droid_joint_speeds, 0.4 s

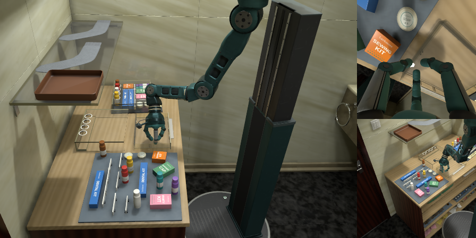R joints 37 15 65 34 -100 60, 387 -155 64, 0 0 -100, -12 -99 0, 21, tips 0 -19 153, 17 10 153, -16 9 152. Torso joints 842. Base. Camera 626 1016 1014, -24 -79 -57, -96 26 4

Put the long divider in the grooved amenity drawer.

[-0.32, 0.25, -0.20, -0.08, -0.14, -0.23, 0.93, 0.000, 0.011, -0.003, -0.011, -0.005, -0.004, 0.010, -0.006, -0.004, 0.000, 0.000, 0.000, 0.000]
